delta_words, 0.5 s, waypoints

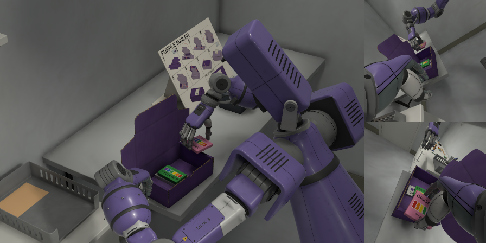R 55 1149 1648, -1 100 -1, -77 -2 -64, 70, tips 16 4 125, 21 89 126, 4 89 125, -12 88 122. L -122 1129 1322, 8 99 15, -41 17 -89, 30, tips 15 -24 124, 21 -70 125, 4 -70 125, -13 -70 121. Base. Camera 1273, 0 54 84, 100 0 0

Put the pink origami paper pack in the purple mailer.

R left 73 down 27 near 69 ccw 10 close 15t499514500i500494500m500494499r500498500 L right 0 tipaway 0 open 1t500500500i500501500m500500500r500500500 B500500500
